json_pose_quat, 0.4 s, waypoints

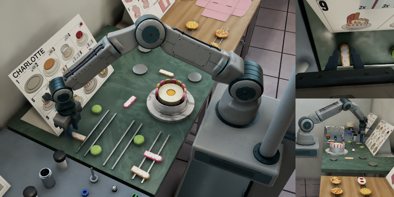R 618 299 33, 0 0 -100, -3 -100 0, 31. Base. Camera 40 898 1065, 27 -62 -74, -92 -39 -1
{"arm": {"position": [0.618, 0.299, 0.033], "rotation": [0.000, -1.000, 0.015, 0.001], "gripper": 0.031}, "base": [0.000, 0.000, 0.000]}

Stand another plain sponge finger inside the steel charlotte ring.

{"arm": {"position": [0.617, 0.298, 0.013]}}
